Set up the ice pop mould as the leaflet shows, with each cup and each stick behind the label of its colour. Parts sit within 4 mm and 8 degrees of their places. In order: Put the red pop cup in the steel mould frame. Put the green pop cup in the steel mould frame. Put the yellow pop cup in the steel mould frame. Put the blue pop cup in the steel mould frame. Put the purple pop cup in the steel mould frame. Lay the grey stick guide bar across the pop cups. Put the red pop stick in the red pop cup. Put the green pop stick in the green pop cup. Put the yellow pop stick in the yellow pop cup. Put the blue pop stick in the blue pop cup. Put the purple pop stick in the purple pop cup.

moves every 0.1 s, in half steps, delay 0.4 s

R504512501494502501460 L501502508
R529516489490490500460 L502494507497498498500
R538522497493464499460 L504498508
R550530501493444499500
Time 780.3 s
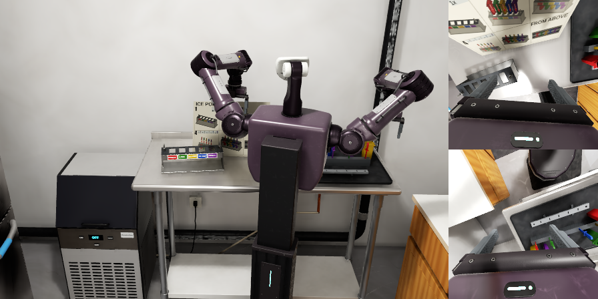C525 R678695715500600505405498530110e670614648 L512691782498600503593503464110e478616726

R558536500490432500460
R558538497488428499468
R556536493490426500500e512504443
R556532493493424499500e513506441
R559532496496424499500e517510440
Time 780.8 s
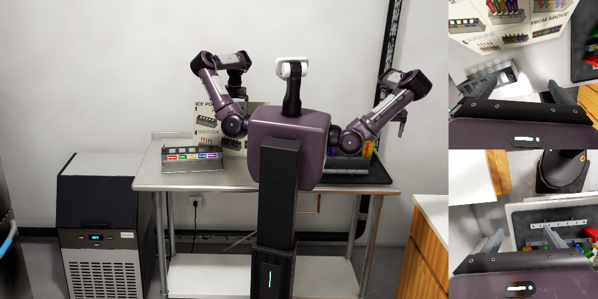C525 R687696713500600503400500499077e670614649 L513690781499600502594502465110e478616726

R561530497496426499500e516506441
R560528498496426499500e517508442
R551524499496438499500e514504440
R540522498496454499500
R526516500496472499500
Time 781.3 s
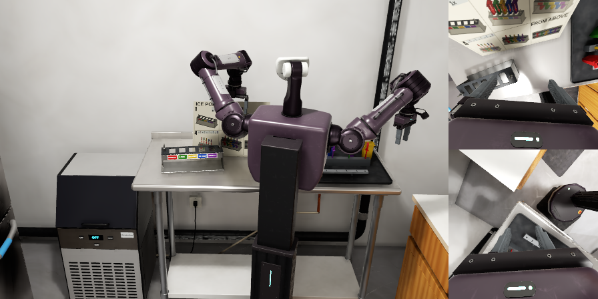C525 R702702712500600500426500432053e671616655 L512690781499600502594502465110e478616726

R513510500
hold
hold
R509506502
hold
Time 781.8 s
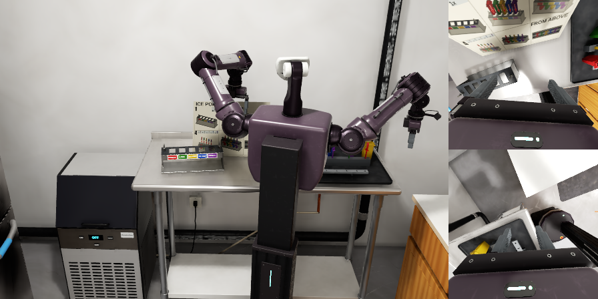C525 R711706712500600500464500407053e673619659 L513690782499600502594502465110e478616726

hold
R508506506
hold
hold
hold
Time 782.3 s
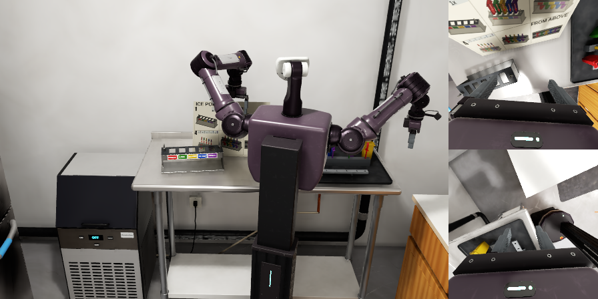C525 R711706712500600500463500407053e673619659 L513690781499600502594502465110e478616726

B500501501
B497504508
R506504502 B493508520
B488513533
B483519545
R510510503 B479523555
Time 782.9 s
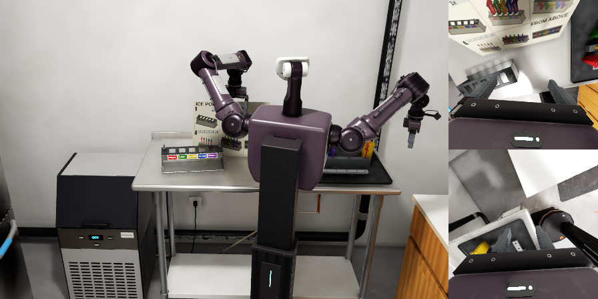C525 R711706712500600500463500407053e672619660 L512690781499600502594502465110e478616726

R519532502 B475526563
R523554493486502502500 L512502514 B473527569
R520572480480502502500 L503512510494496501500 B471529573
R516572480480504500500 L492522504492496501500 B470530575
R513564480480504497500 L483526502 B471530575
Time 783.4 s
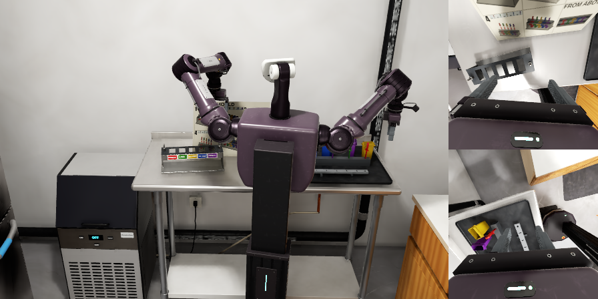C525 R688701729501600504477504403053e659619671 L483690770499600503597501478110e459616711

R511556483 L482522504494494498500 B472529573
R517556488482504496500 L487518507494494498500 B474528569
R525556491 B477526561
R531556496 L492516507 B481522553
R533556500487506495500 B484518544
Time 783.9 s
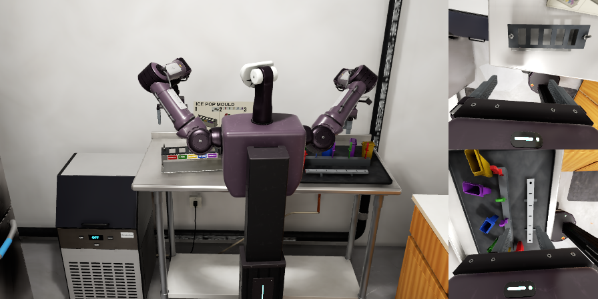C525 R642704752500600502505502400053e628620689 L434689735498600502600502504110e427615672

L493516509492494497500 B488513532
R532556502 L490518510 B493508520
B498503508
hold
R538550500 L504508501
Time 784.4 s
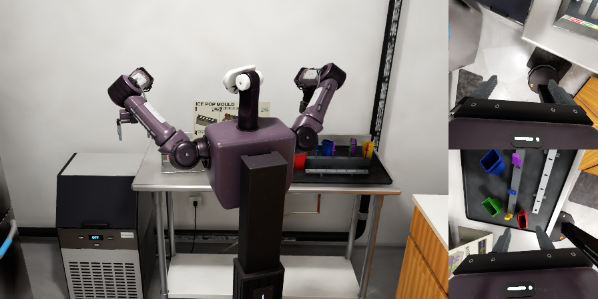C525 R599705759500600501527501404053e600621697 L400690697498600502596502527110e408615635

R532542497 L508506493494498501500
R521534496 L502504494496500502500
R508530496 L493504499
R504532498491502495500 L488502503
R507536498
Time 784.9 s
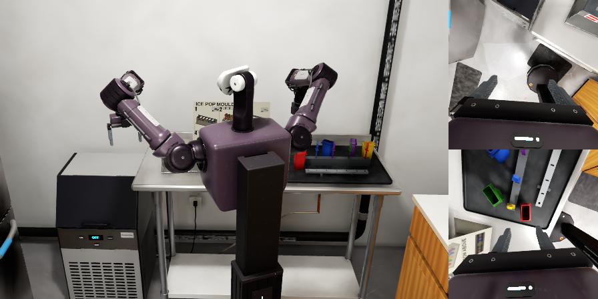C525 R593707761501600500530499405053e596622698 L394691691499600500595501533110e405615629

L496506505497498498500
hold
R520544498 L498508503496498499500
R519558495
R521578493489504494500 L493508502
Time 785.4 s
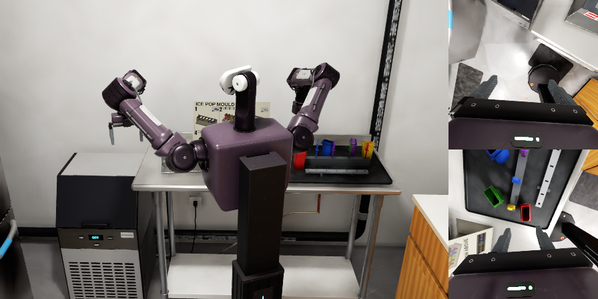C525 R593705761500600501529501404053e596621697 L395690690498600501595502532110e406615628

R523598490487506495500
R525610487487506495500
R527610485487506495500
R528602484488506493500
R529590482488506493500
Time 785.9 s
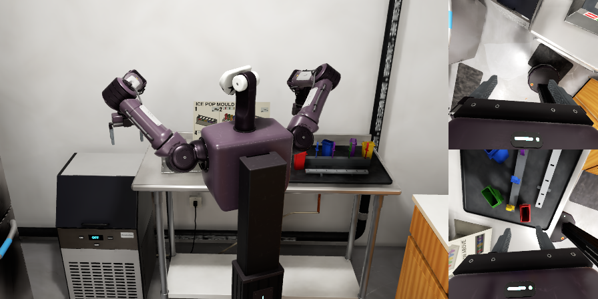C525 R594709760500600501529501404053e598622698 L395690690498600501595502532110e406615628

R526576483
R526562483
hold
hold
R525550484
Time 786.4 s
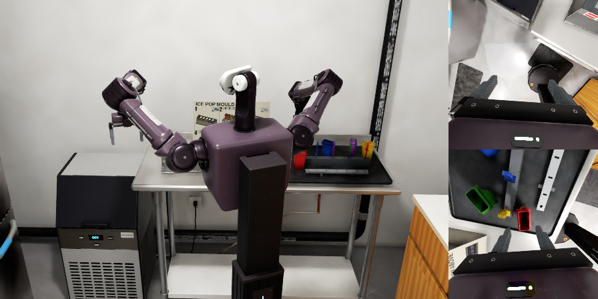C525 R594724759500600500526500403053e601629700 L395690690498600501595502532110e406615628

hold
R526552483
R529554482
hold
R526552483
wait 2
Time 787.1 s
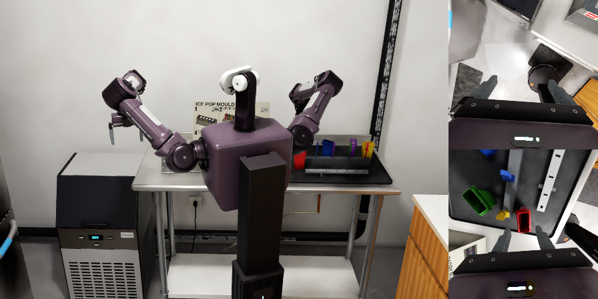C525 R595726759500600501526501403053e602630701 L395690690498600501595502532110e406615628

R525566481485504493500
R526580480
R528584481
R529582482488504493500
R530580481
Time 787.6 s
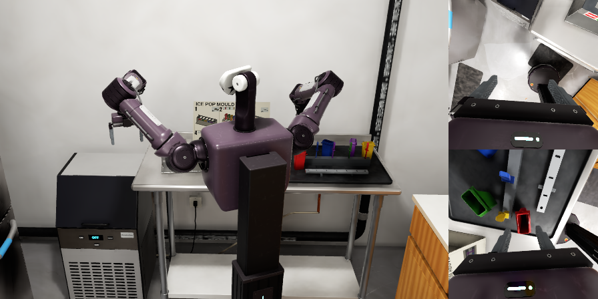C525 R595727759500600501526501403053e602630700 L395690690498600501595502532110e406615628

R527574478
R527564478
hold
hold
R528548481488502493460
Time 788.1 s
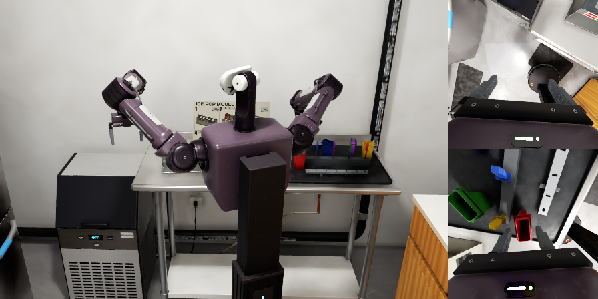C525 R595736759500600500524500403053e602634703 L395690690498600501595502532110e406615628

R528548481488502493460
R528548481486502492460
hold
R528548481488502493460
R528548481488502493466
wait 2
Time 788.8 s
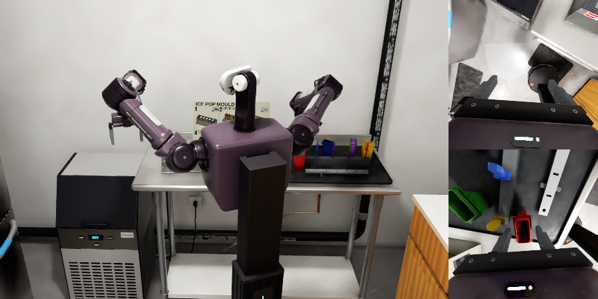C525 R595737759500600500525500403049e602635703 L395690690498600501595502532110e406615628

hold
hold
R526524483487498495500
R526496483487490495500
R523462487488476496500 L496506502
R520438488487464495500
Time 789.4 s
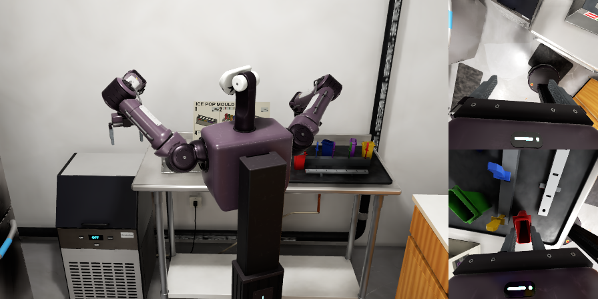C525 R595737759500600500525500403029e602635703 L395690690498600501595502532110e406615628

R516424492487460495500
R512428497488460496500e529442424
R498446506490462497500e533458435
R483470512490464497500e523462444
R479500514488474496500e521466450
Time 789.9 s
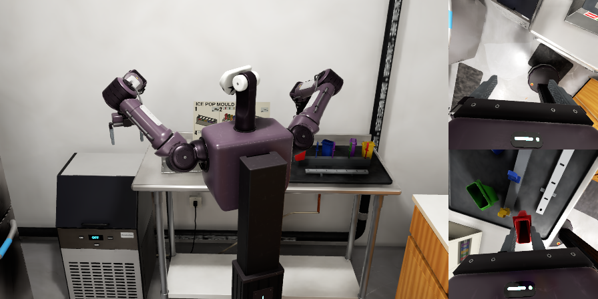C525 R595720759500600500543500410029e600626699 L395690690498600500595502532110e406615628

R485522513491486495500e536480454
R497532510491496495500e549484450
R511534506
hold
hold
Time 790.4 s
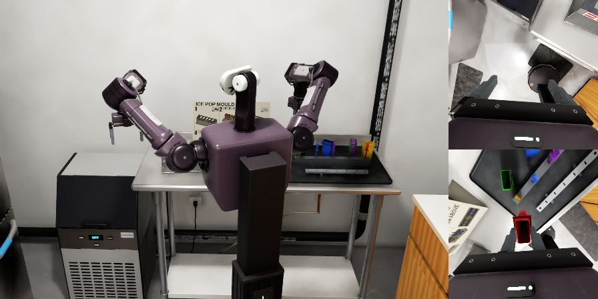C525 R590699760500600500572500430029e593619697 L395690690498600501595502532110e406615628

hold
hold
R515530507
R514530508
R515530507
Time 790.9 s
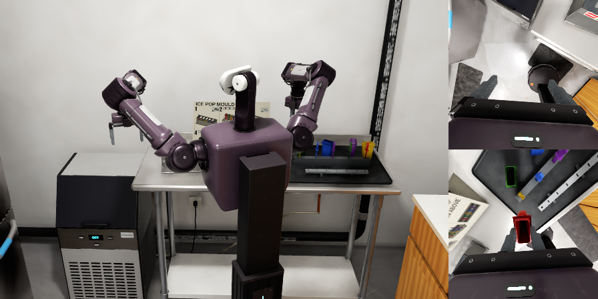C525 R587698761500600499574500433029e592619698 L395690690498600500595502532110e406615628

hold
hold
hold
B500500503
B501501510
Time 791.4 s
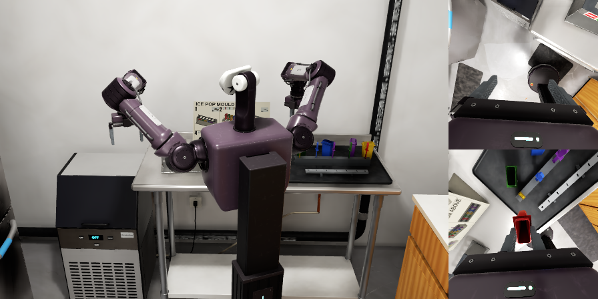C525 R587698761500600499574500433029e592619698 L395690690498600501595502532110e406615628

B503503521
B504505532
B504507543
R515526504 L497500500 B505509552
R517520498494502498500 L503490500 B506510560
R518510496497500500500 L508478499503500502500 B507510566
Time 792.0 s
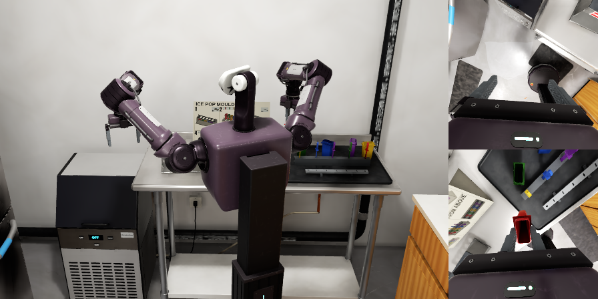C525 R580698765500600499577500436029e589619700 L391691685498600500593502536110e405615625

R518494499 L517476498 B507511572
R520478503504500508500 L526478495 B508512577
R520478503504500508500 L534484496 B508512578
R518492504 L530490501499500504500 B507512577
R508504506 L517496508 B507512576
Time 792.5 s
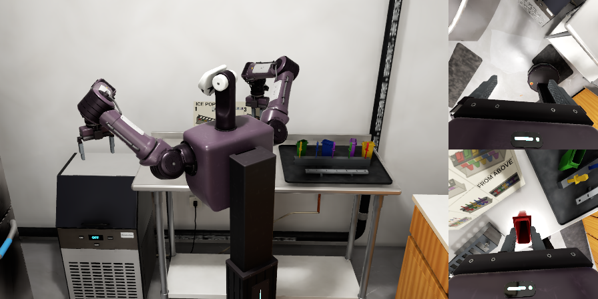C525 R537701777504600497589495454029e568620714 L368692659500600499583500555110e400614601

B507511573
L487506510 B507510569
B508509564
L495504503500500500500 B508508557
R507502508498500503500 B506507549
